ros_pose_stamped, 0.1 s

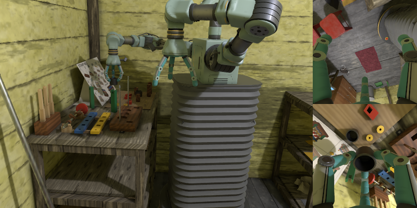R 554 -274 941, 0 -1 -100, -11 99 -1, 44, tips 0 -30 146, 26 15 146, -26 15 146. L 289 391 1069, 0 0 -100, 0 -100 0, 142, tips 0 82 147, 71 -41 147, -71 -41 147. Base. Camera 441 1311 1253, -10 -95 -29, -100 9 3
right_pose: {position: {x: 0.5538, y: -0.2741, z: 0.9411}, orientation: {x: -0.054, y: 0.999, z: -0.005, w: 0.002}}
right_gripper: {position: 0.0445}
right_thumb: {thumb_x: 0.0000, thumb_y: -0.0303, thumb_z: 0.1460}
right_index: {index_x: 0.0259, index_y: 0.0151, index_z: 0.1460}
right_middle: {middle_x: -0.0264, middle_y: 0.0151, middle_z: 0.1461}
left_pose: {position: {x: 0.2888, y: 0.3906, z: 1.0688}, orientation: {x: 1.000, y: 0.000, z: -0.001, w: 0.000}}
left_gripper: {position: 0.1421}
left_thumb: {thumb_x: 0.0000, thumb_y: 0.0820, thumb_z: 0.1466}
left_index: {index_x: 0.0711, index_y: -0.0411, index_z: 0.1465}
left_middle: {middle_x: -0.0711, middle_y: -0.0410, middle_z: 0.1465}
base: {forward: 0.0000, left: 0.0000, turn_left: 0.000}

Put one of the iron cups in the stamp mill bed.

right_pose: {position: {x: 0.5663, y: -0.1952, z: 0.9607}, orientation: {x: -0.054, y: 0.999, z: -0.003, w: 0.002}}
right_gripper: {position: 0.0295}
right_thumb: {thumb_x: 0.0000, thumb_y: -0.0181, thumb_z: 0.1416}
right_index: {index_x: 0.0102, index_y: 0.0055, index_z: 0.1397}
right_middle: {middle_x: -0.0104, middle_y: 0.0057, middle_z: 0.1397}
left_pose: {position: {x: 0.2886, y: 0.3909, z: 1.0687}, orientation: {x: 1.000, y: 0.000, z: -0.001, w: 0.001}}
